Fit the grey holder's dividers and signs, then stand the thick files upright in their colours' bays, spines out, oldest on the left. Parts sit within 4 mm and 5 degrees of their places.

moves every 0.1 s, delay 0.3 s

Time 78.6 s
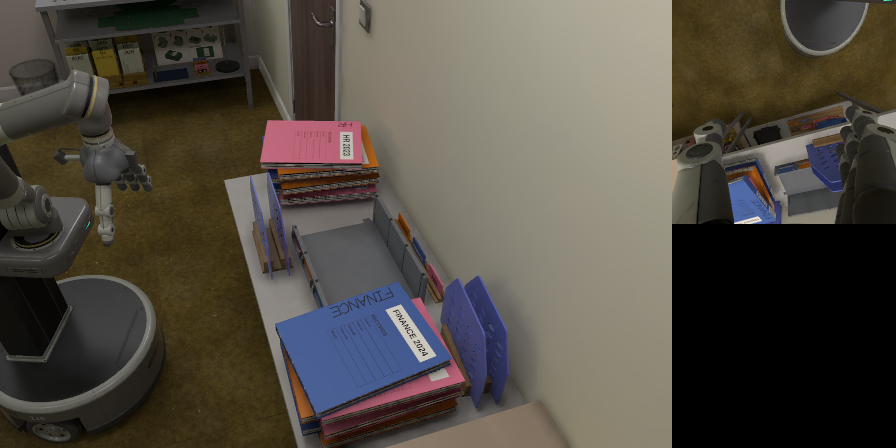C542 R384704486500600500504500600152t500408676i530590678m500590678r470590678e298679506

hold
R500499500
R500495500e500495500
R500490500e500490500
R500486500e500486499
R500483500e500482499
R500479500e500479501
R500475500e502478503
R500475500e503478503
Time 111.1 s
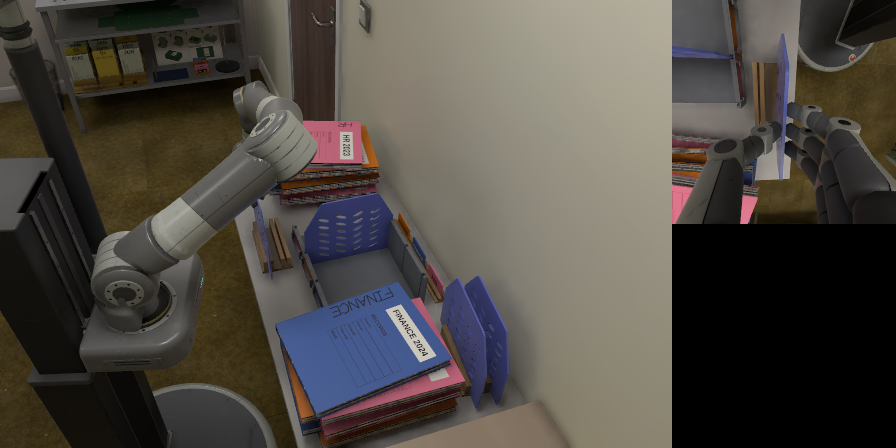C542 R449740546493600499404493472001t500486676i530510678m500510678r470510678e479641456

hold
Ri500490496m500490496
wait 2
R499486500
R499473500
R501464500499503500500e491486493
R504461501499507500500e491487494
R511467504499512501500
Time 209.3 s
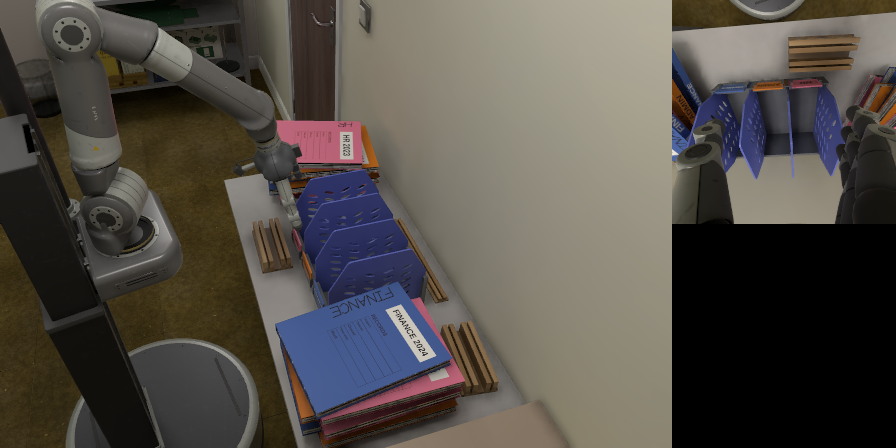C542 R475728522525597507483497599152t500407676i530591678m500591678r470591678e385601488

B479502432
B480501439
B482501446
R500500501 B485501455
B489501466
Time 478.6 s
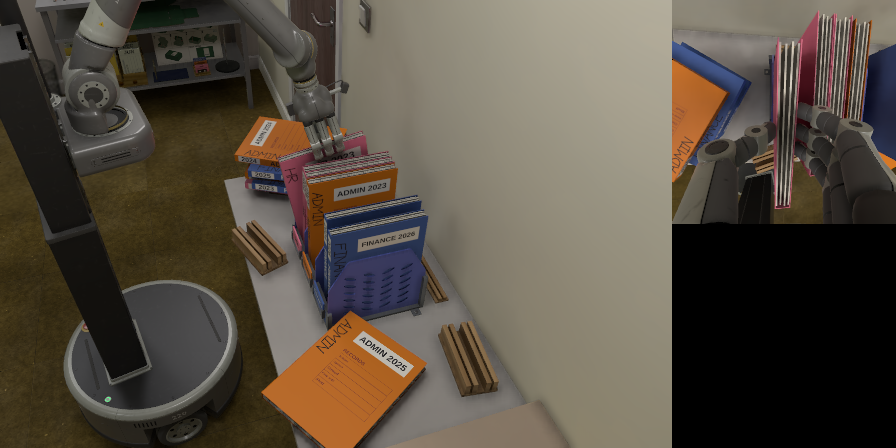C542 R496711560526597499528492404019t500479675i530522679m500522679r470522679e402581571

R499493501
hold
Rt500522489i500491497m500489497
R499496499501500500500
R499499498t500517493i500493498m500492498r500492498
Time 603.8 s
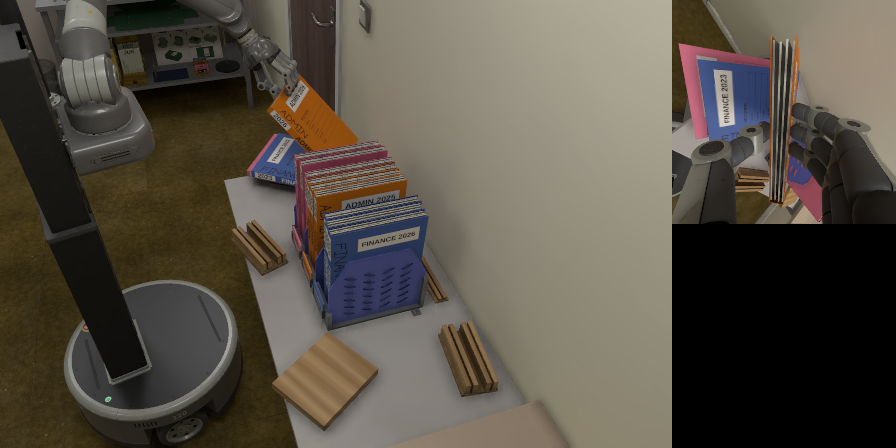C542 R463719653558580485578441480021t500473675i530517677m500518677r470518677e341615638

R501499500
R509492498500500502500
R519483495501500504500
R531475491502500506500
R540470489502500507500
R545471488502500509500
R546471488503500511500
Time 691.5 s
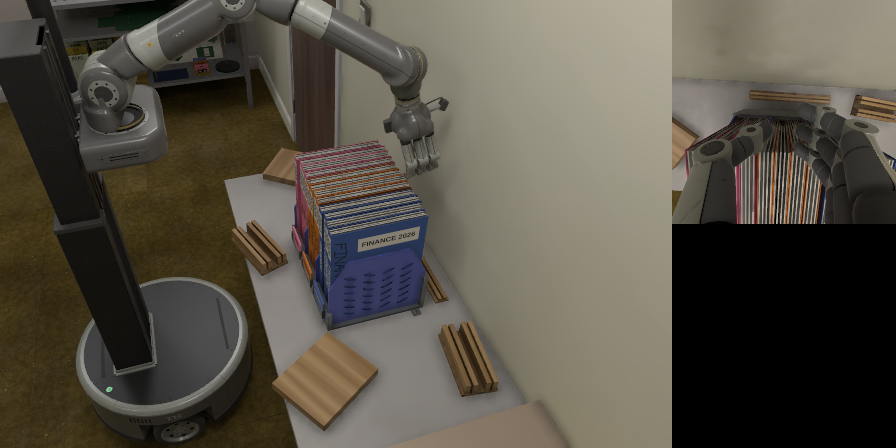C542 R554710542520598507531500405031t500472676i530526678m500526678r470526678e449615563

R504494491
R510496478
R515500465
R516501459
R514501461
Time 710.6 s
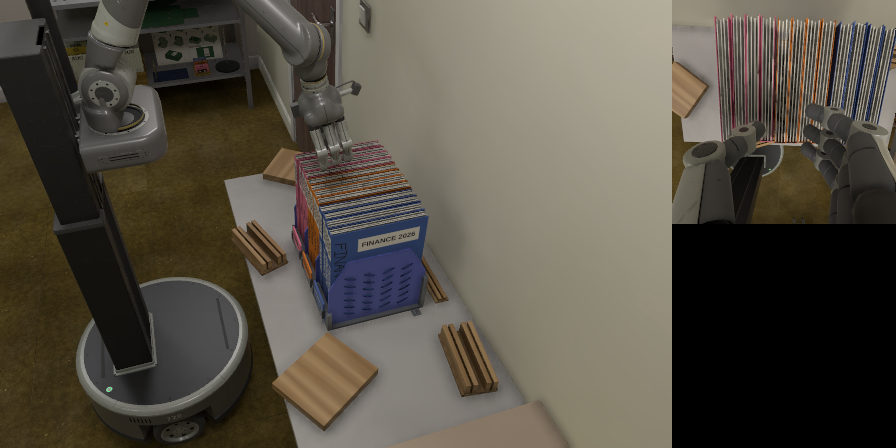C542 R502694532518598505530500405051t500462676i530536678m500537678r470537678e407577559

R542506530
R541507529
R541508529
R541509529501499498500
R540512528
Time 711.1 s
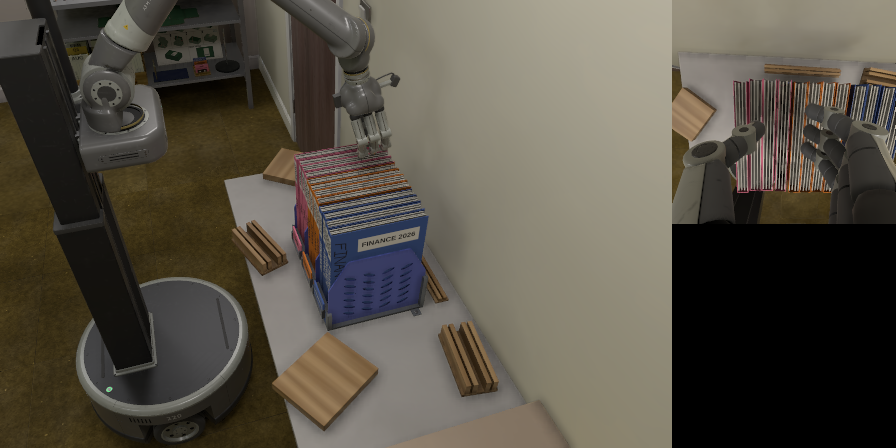C542 R525698549518598505530500405051t500462676i530536678m500537678r470537678e424587567

R535515523
R523520515
R509522506
R499515499
R495507497
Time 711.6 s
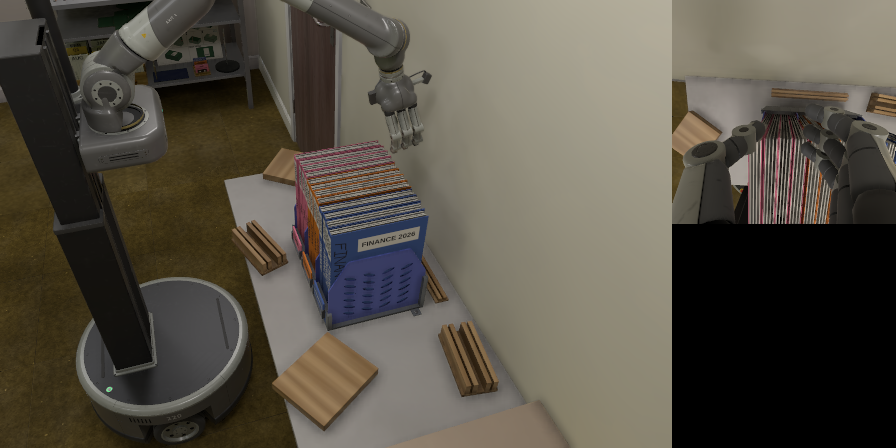C542 R546705564519598506531500405051t500462676i530536678m500537678r470537678e439604573

R494502497
R494501498
R494501498
R494502497
R495502497
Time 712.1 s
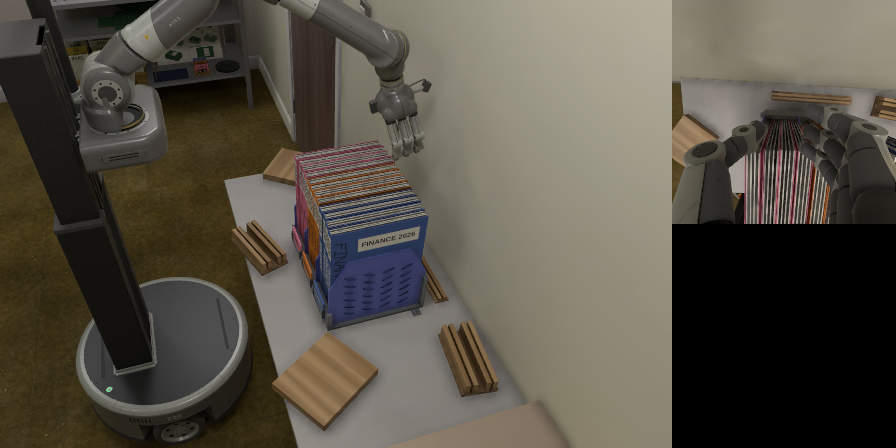C542 R546710564520598506531500405051t500462676i530536678m500537678r470537678e441606573

R496502498
R497500498
R499496499
R501491499
R503487500r500500499
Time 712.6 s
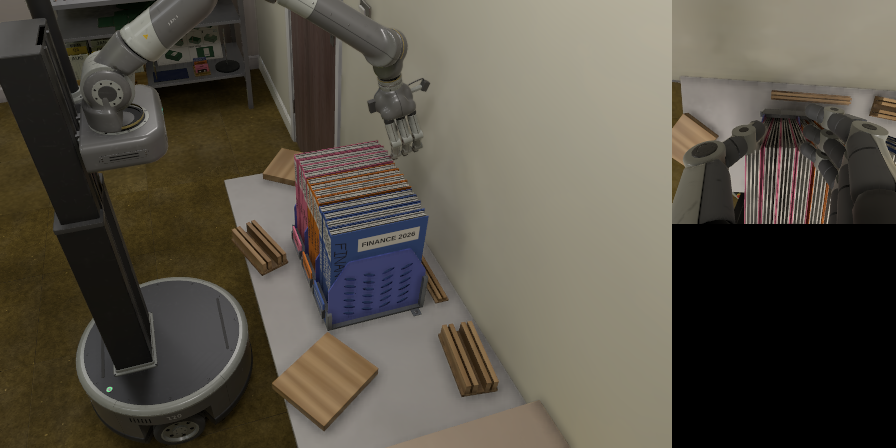C542 R545710564520598506532499405051t500462676i530536678m500537678r470536678e441605573

R503489500
R501495500
hold
hold
hold
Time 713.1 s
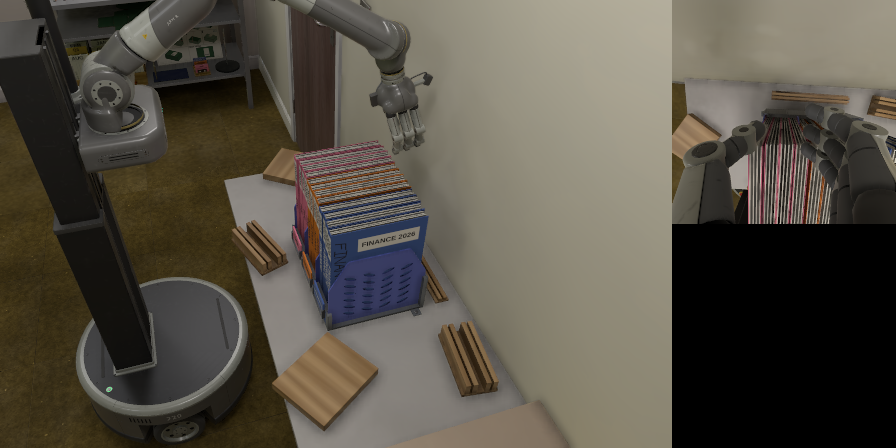C542 R546705564520598506531500405051t500462676i530536678m500537678r470536678e440605573

R489498491
R477496481501500500500
R466493473
R460492468501499501500
R458492467501499501500
R457492467501500501500
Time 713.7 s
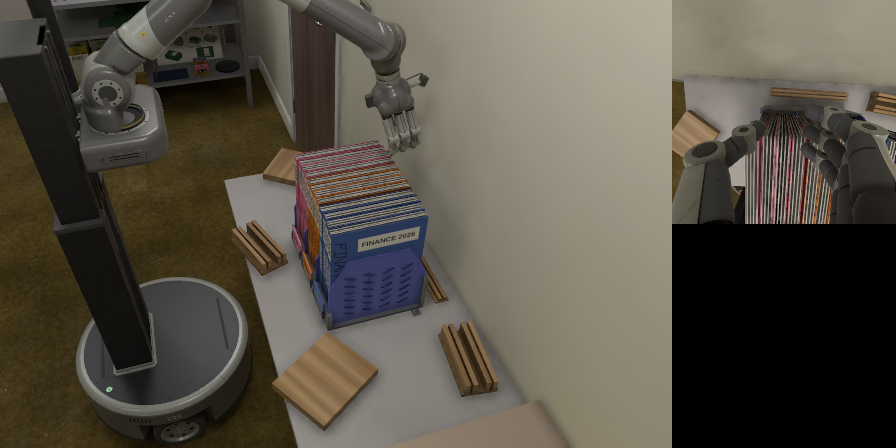C542 R542704560520598507531500405051t500462676i530536678m500537678r470536677e437600571

R456491467501500501500
R456491468
R456492469
R456491469
R456491470
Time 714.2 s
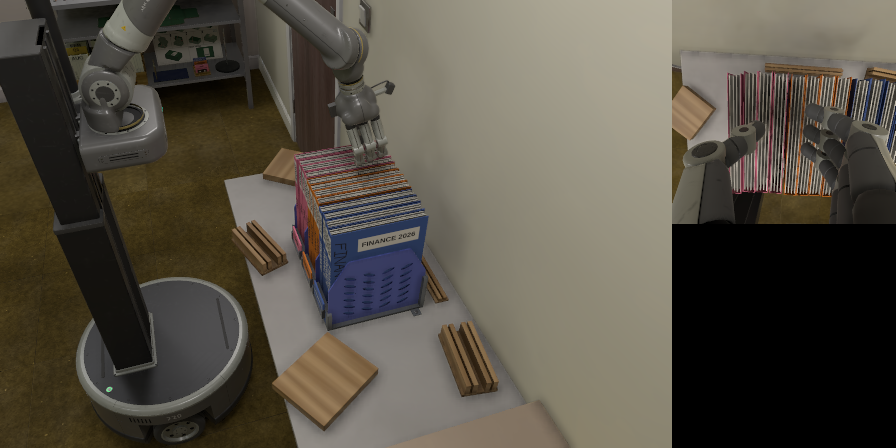C542 R518700542520598509531502405051t500462676i530536678m500537678r470536677e422585562

R456491470499500501500
R456491471
R457491473498501501500
R465493477
R475495485
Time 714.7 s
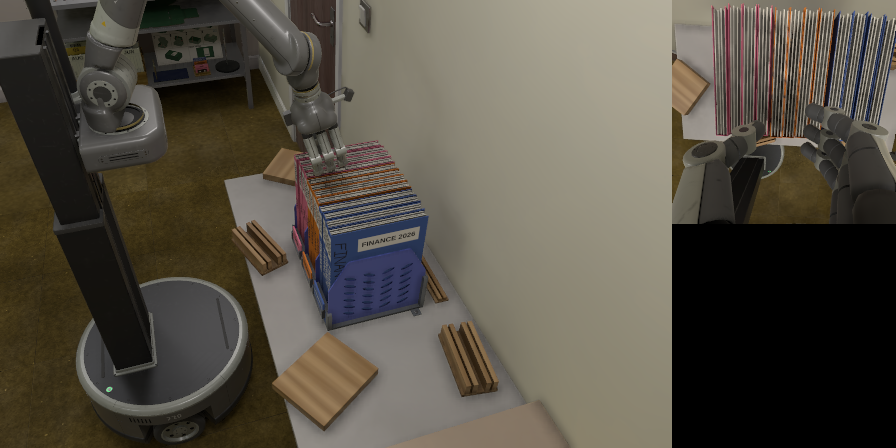C542 R494695525520598509531502405051t500462676i530536678m500537678r470536677e404575555

R487497491
R496499496
R500500499499500500500
hold
hold
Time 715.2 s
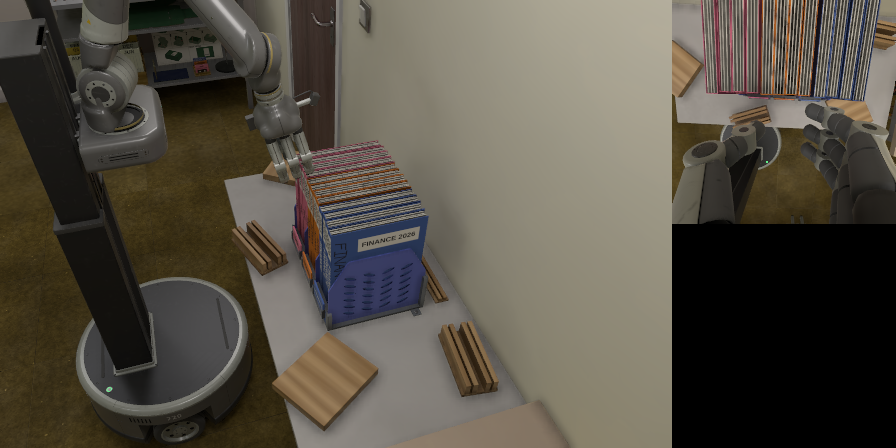C542 R477691514520598507531501405051t500462676i530536678m500537678r470537677e392571552

R511501508
R523502517500500501500
R534503524
R540504528
R541505529499500500500
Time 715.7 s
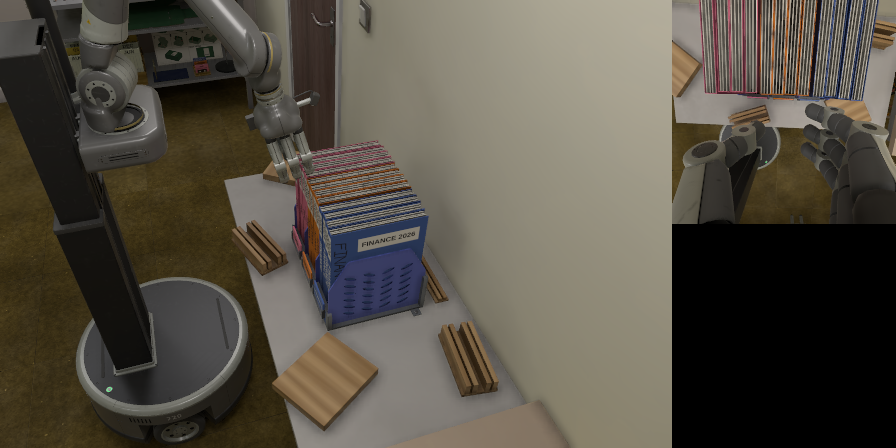C542 R478691515520598506530500405051t500462676i530536678m500537678r470537677e393571553

R542506530
R542505531
R542505530
R542506529
R542507530
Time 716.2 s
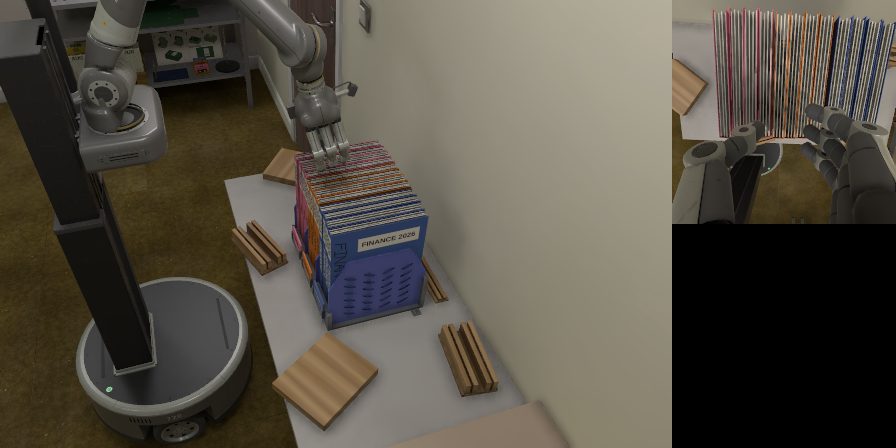C542 R500694530518598505531500405051t500462676i530536678m500537678r470537677e408577558

R542507530
R541507530
R541507529501500498500
R541508528
R540512527
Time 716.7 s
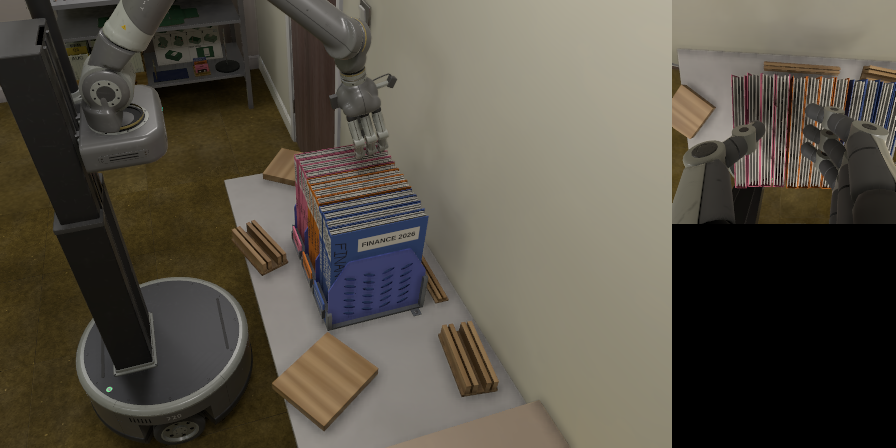C542 R523697547518598505530500405051t500462676i530536678m500537678r470537677e424587566

R536516525
R523521516
R508522505
R498514498
R494506497
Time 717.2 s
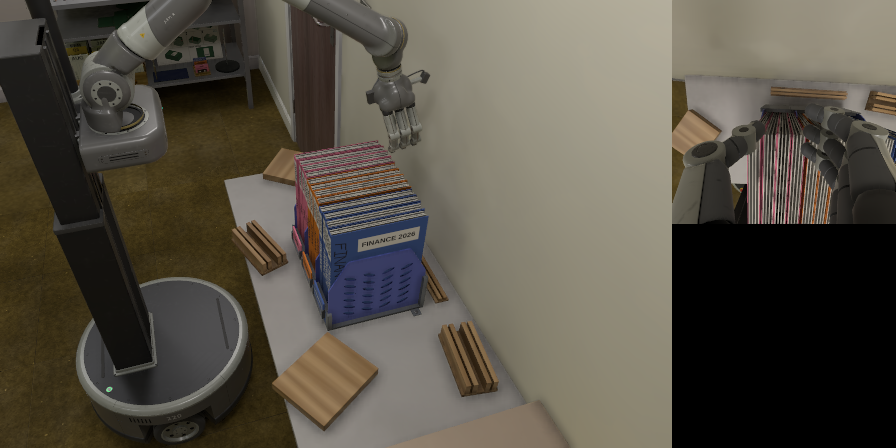C542 R545704563519598506530500405051t500462676i530536678m500537678r470537677e440604572

R494502498
R495501498r500500501
R495501498
R494501498
hold
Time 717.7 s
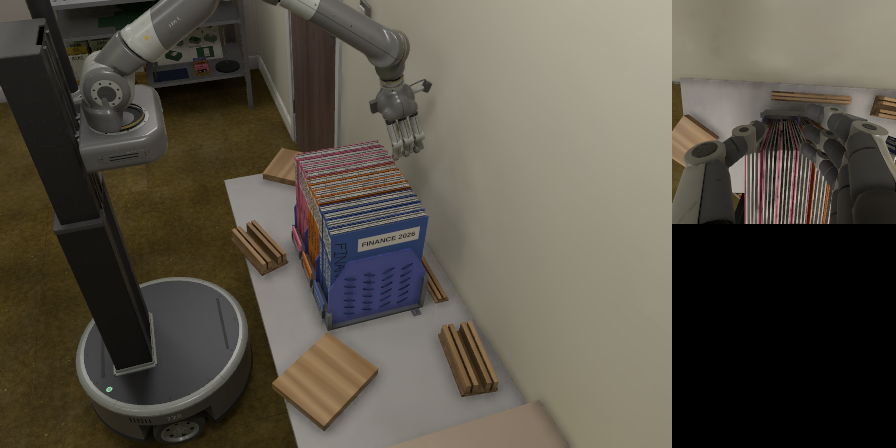C542 R546710564520598506531500405051t500462676i530536678m500537678r470537677e441606572

hold
R497500498
R499496498
R501491499
R503486499
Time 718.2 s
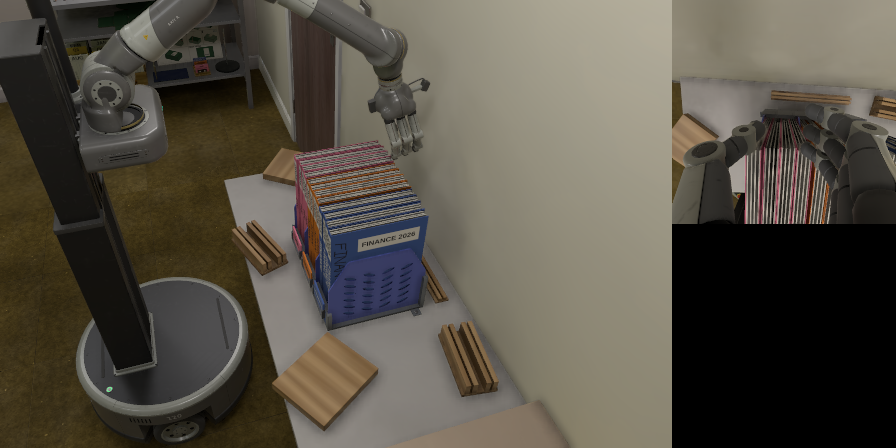C542 R546710564520598506532499405051t500462676i530536678m500537678r470537678e441605572

R503489500
R501496500
hold
hold
hold
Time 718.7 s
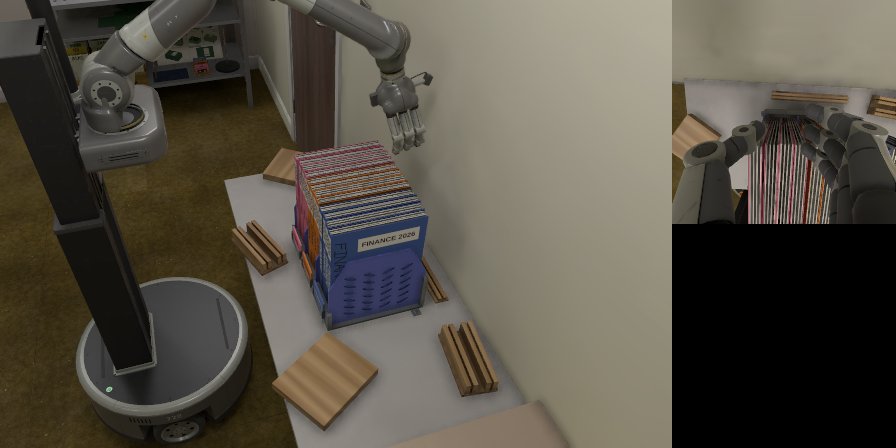C542 R546705564520598506531500405051t500462676i530536678m500537678r470537678e440604572

R489498491501500500500
R477495481
R466492472501499500500
R460492469
R458492467501500501500
R457492467501500501500
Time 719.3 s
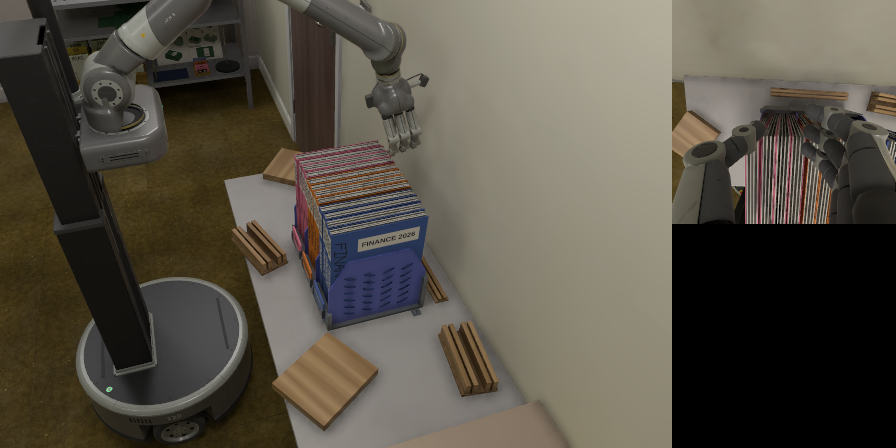C542 R542704560520598507530501405051t500462676i530536678m500537678r470537678e437600570

R456492467
R456492468
R456491469
R456491469
R456491470
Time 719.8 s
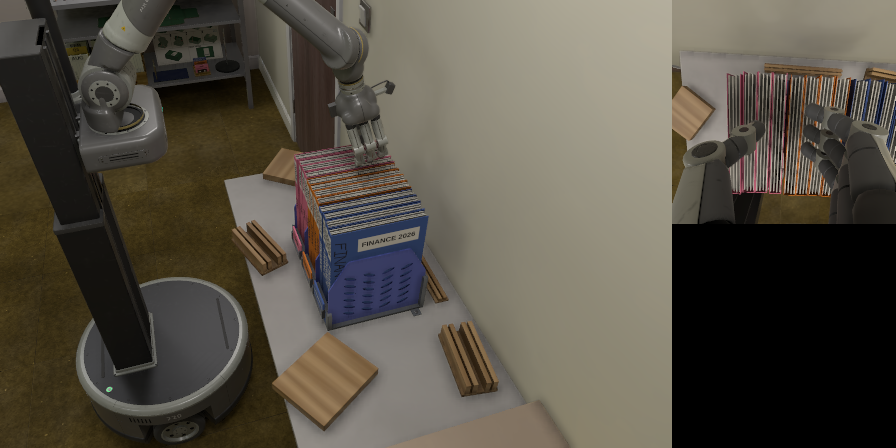C542 R518700542520598509531502405051t500462676i530536678m500537678r470537678e421585561

R456491470
R456491471499500501500
R457491472
R465493477499501501500
R475495484
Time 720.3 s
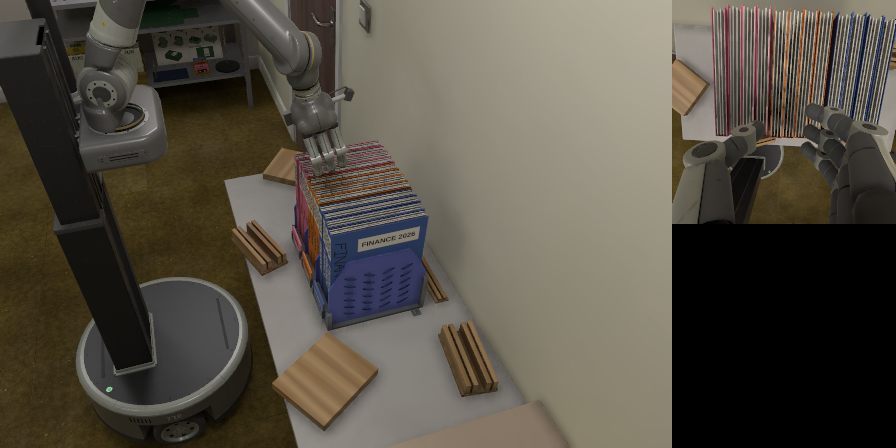C542 R494695525520598509531502405051t500462676i530536678m500537678r470537678e404575555

R487497492499500501500
R496499497
hold
hold
hold
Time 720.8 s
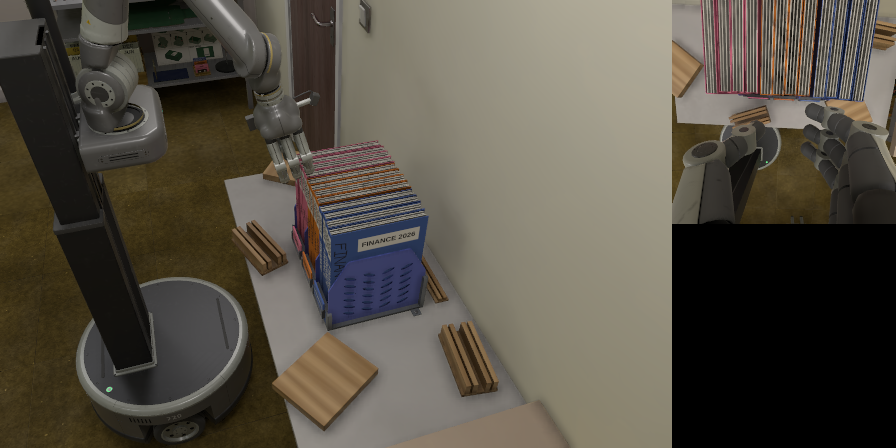C542 R477691514520598507531500405051t500462676i530536678m500537678r470537678e391571552

hold
R500510491
R500522481
R501532473
R502537468
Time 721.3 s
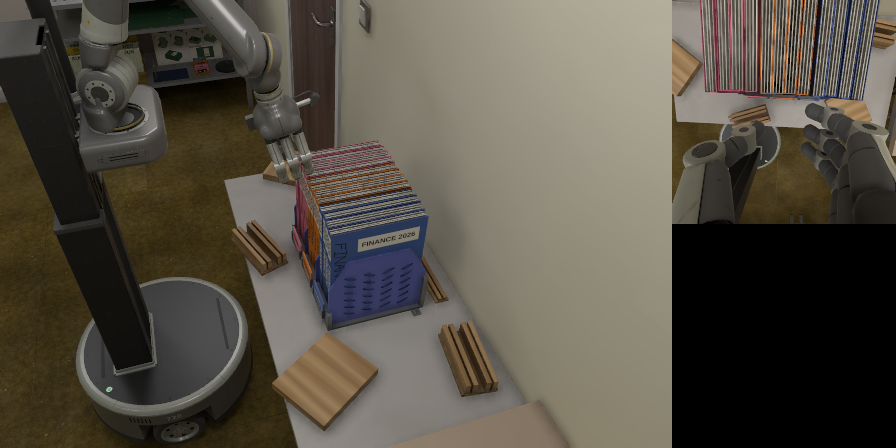C542 R477691514520598507531500405051t500462676i530536678m500537678r470537678e392571552

R502541467
R504543469
R507545474
R509546478
R510546481
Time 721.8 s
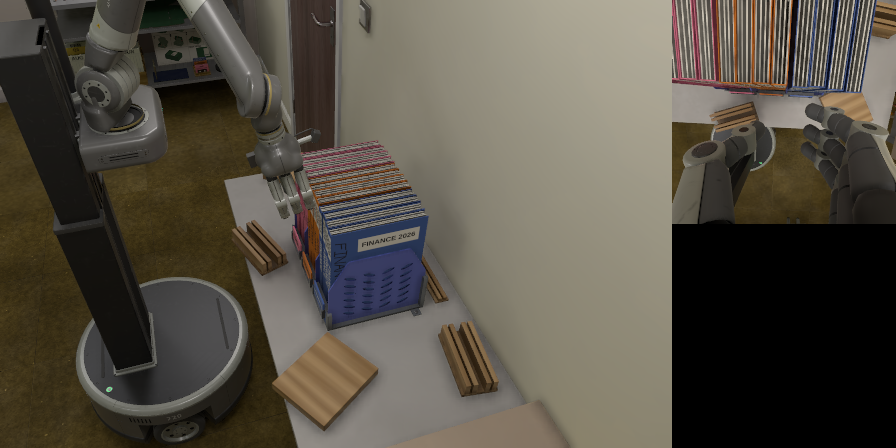C542 R478709499519598507531501405051t500462676i530536678m500537678r470537678e408578545

R511543483
R511531489
R510518495
R508507500
R507501502
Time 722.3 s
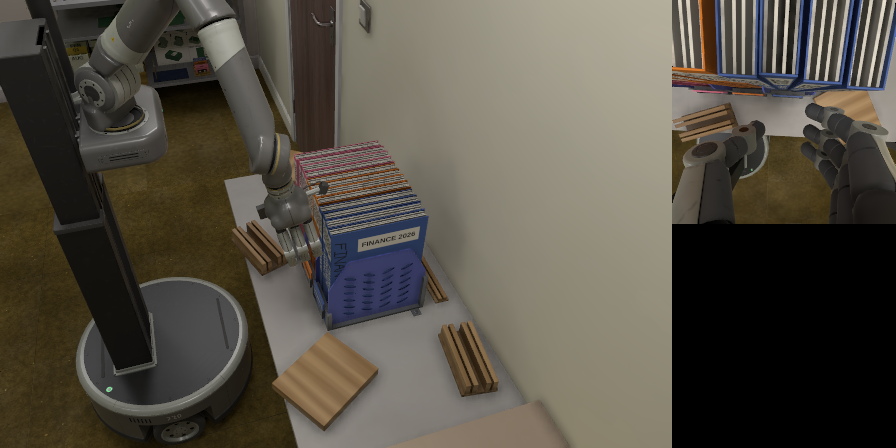C542 R483734487519598507531501405051t500462676i530536678m500537678r470537678e426593531

R506500502
R503500501
R502500501
hold
R500500500
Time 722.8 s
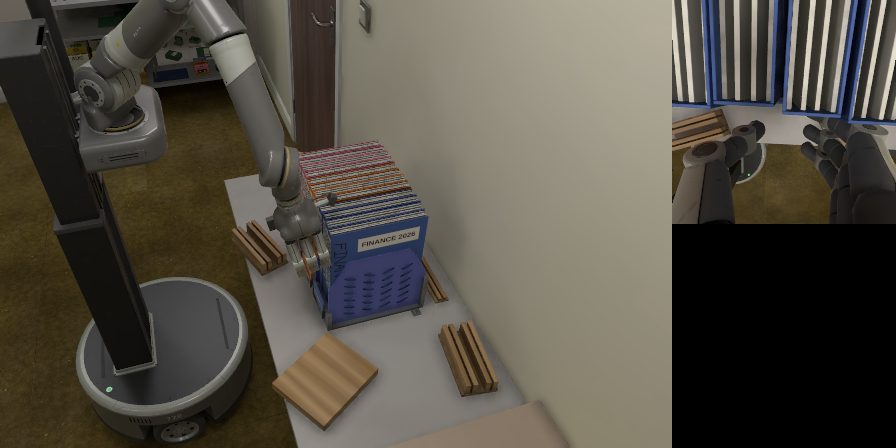C542 R487739486519598507531500405051t500462676i530536678m500537678r470537678e430597530

R496499500i500501499
R491497501
R487494506i500501500
R486487521
R487479536
R488474543i500499500
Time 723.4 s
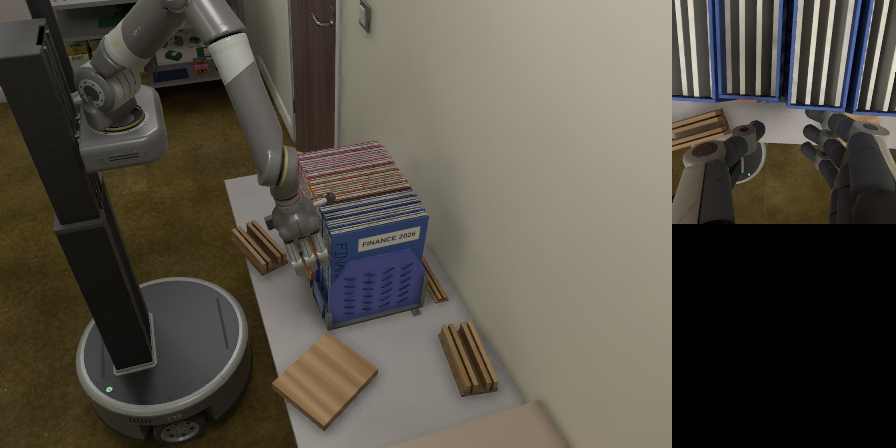C542 R485739486520598507531500405051t500462676i530536678m500537678r470537678e429596530

R488474544
R487475543
R488477541
R494482532
R500489521
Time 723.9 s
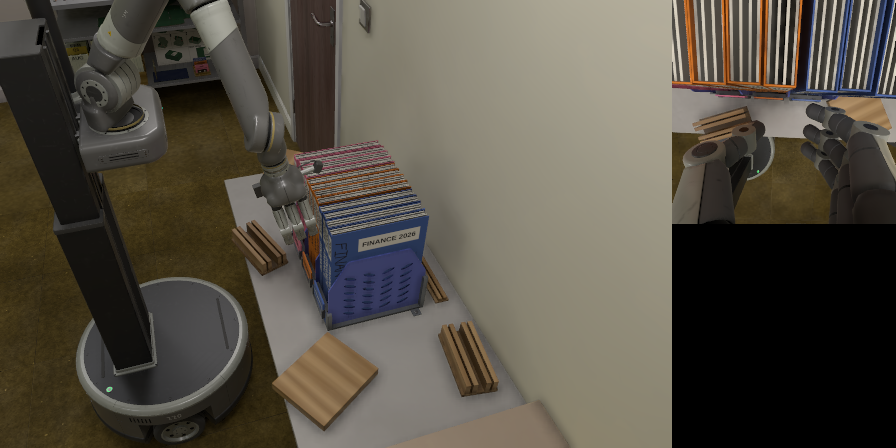C542 R478727505520598506531500405051t500462676i530537678m500537678r470537678e417583542

R506495511
R509498505
R508498503
R505496502
R503495501
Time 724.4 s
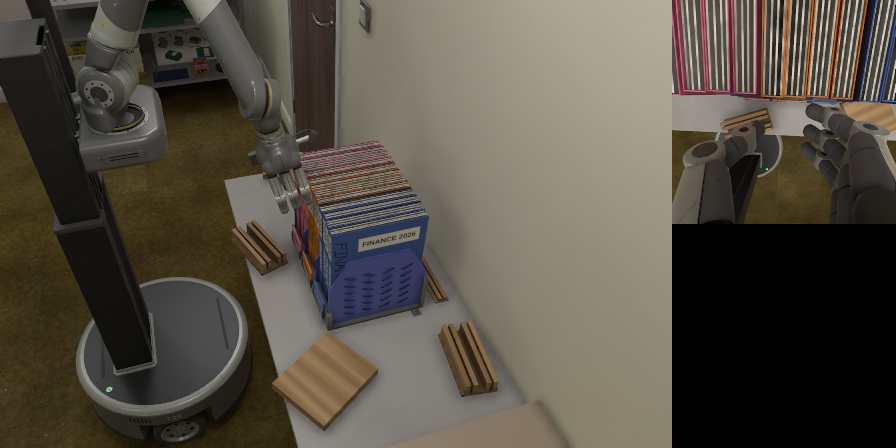C542 R476719520520598506531500405051t500462676i530537678m500537678r470537678e408577552

R504495501
R504496501
R504496501
hold
R503498500
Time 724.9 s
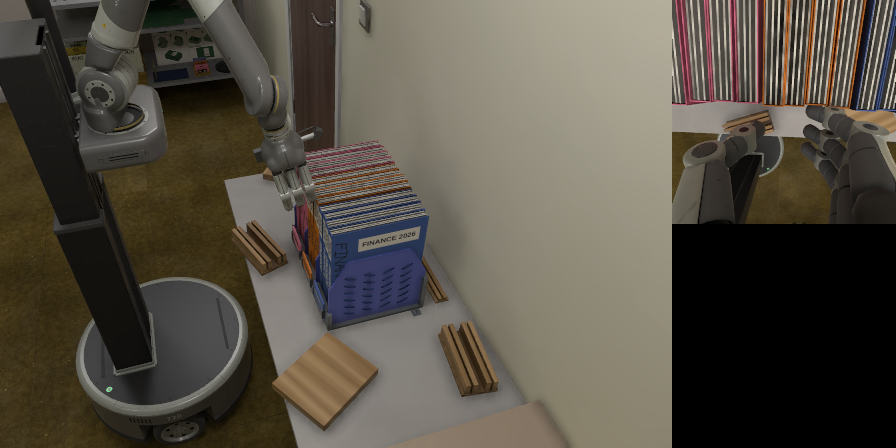C542 R478718521519598507530501405051t500462676i530537678m500537678r470537678e409577552

R502500500
R501501500
R500501500
R499502499
R498503499
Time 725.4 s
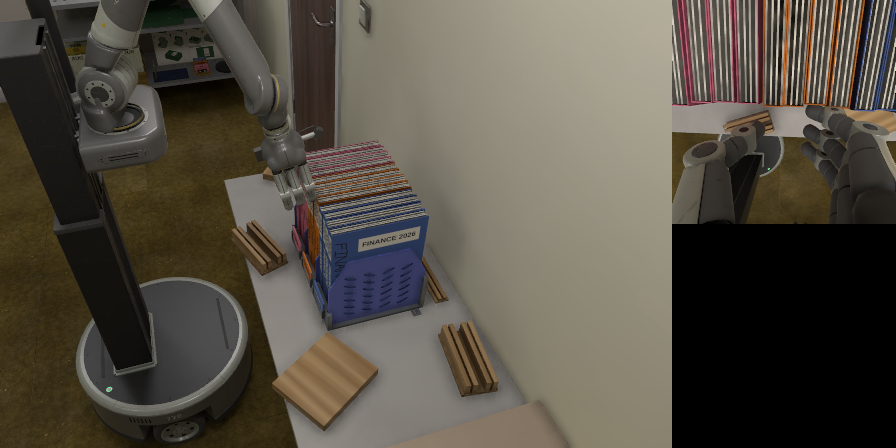C542 R478717521519598507530501405051t500462676i530536678m500537678r470537678e409577553

R497504499
R493503498
R490501497
R493500497
R497500499
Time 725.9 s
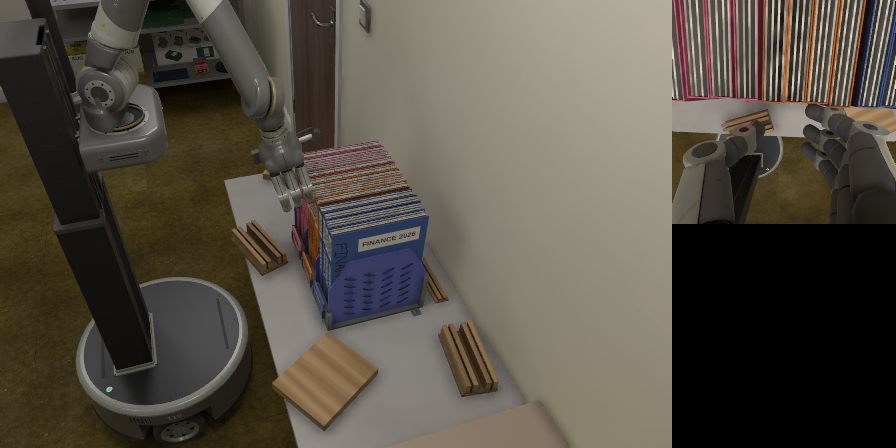C542 R477719520520598507531500405051t500462676i530536678m500537678r470537678e408577552

hold
R500500500
hold
hold
R500502501502500495500
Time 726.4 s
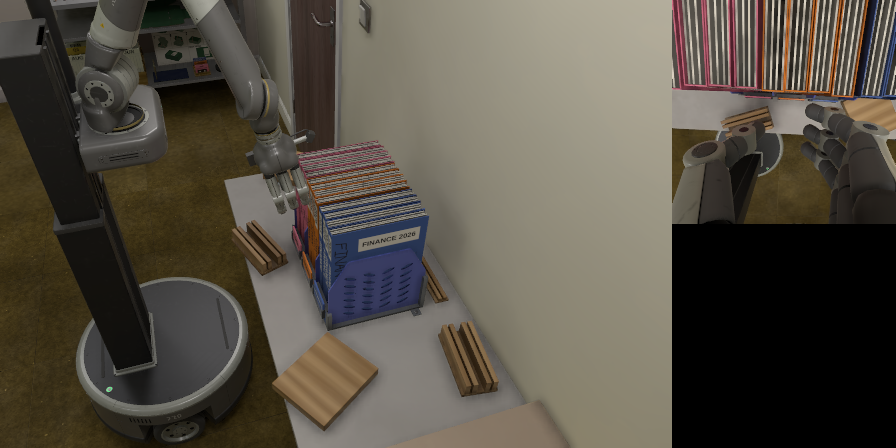C542 R474719519520598507531500405051t500462676i530536678m500537678r470537678e407576551

R499503501503500490500
R498502500504500488500
R498502501504500488500
R499503501504500488500
R500503501504500488500
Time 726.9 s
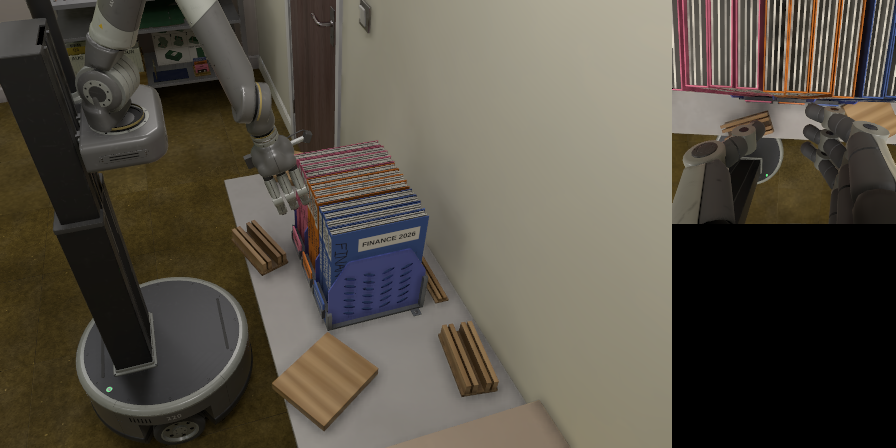C542 R474720520527596509531500405051t500462676i530536678m500537678r470537678e405576548

R502502501503501490500
R507501503
R510500504
R509498504
R506495502500500499500
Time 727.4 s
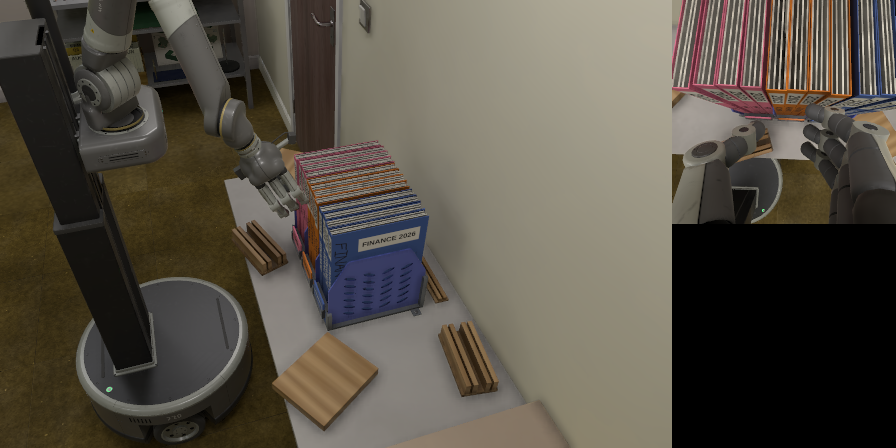C542 R474721520546587515530500405051t500462676i530536678m500537678r470537678e400575538

R505495501
R504496501
R504497501i500502501
R503498501
R502499501500499500500
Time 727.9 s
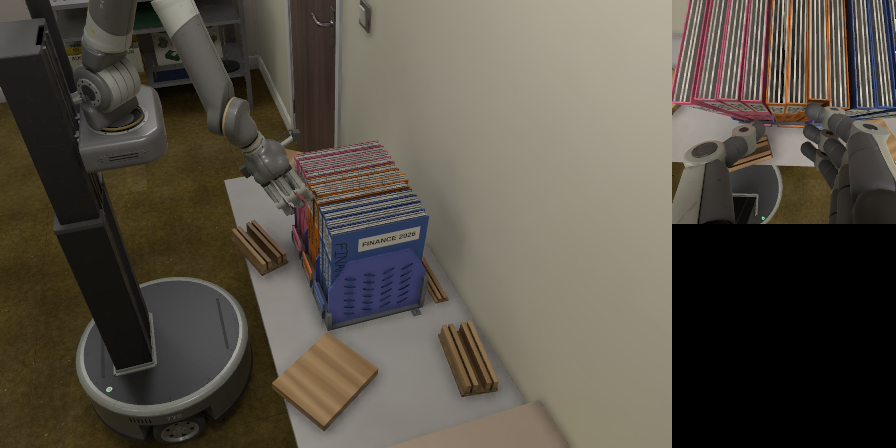C542 R478720522548587515530500405051t500462676i530536678m500537678r470537678e401576538

R501500501
R501501500
R500502500
R499503500
R498504500i500502500
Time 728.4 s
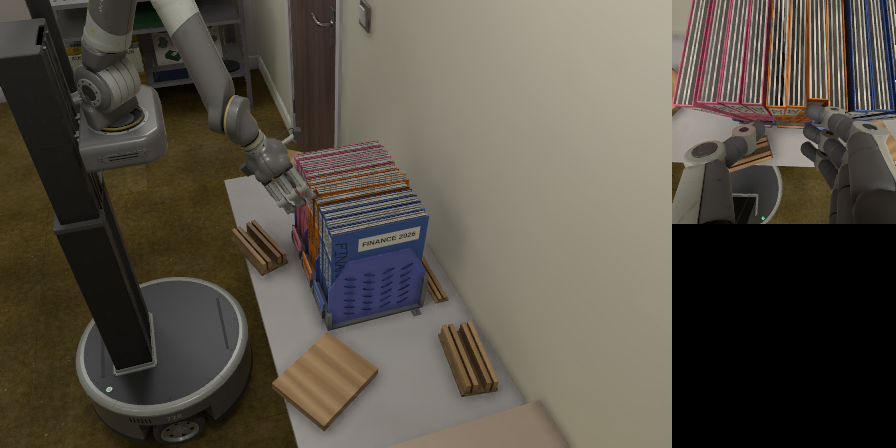C542 R478719522548587515530500405051t500462676i530536678m500537678r470537678e401575539

R497504499
R497503499
R494502498i500502501
R492501498i500502501
Ri500501500
